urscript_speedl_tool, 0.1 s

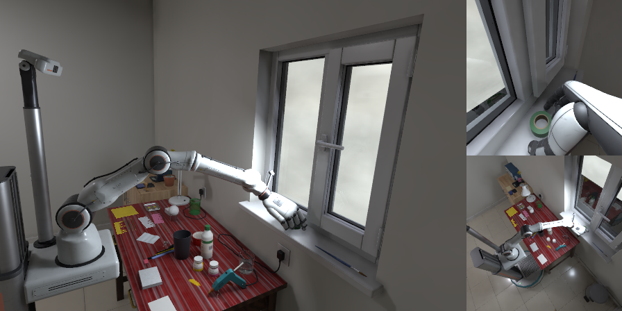R 308 550 1133, 43 82 38, 66 0 -75, 56, tips 23 13 177, 21 120 178, 9 62 105, -14 57 94, -31 56 85. Camera 831, 1 21 98, 100 -5 0

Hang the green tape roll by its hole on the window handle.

speedl(in_tool([0.000, 0.000, 0.000, 0.00, 0.00, 0.00]), a=5)
rq_move(150)
set_thumb([-0.016, -0.002, 0.000])
set_index([0.000, 0.000, 0.000])
set_middle([0.000, 0.000, 0.000])
set_ring([0.000, 0.000, 0.000])
set_little([0.000, 0.000, 0.000])
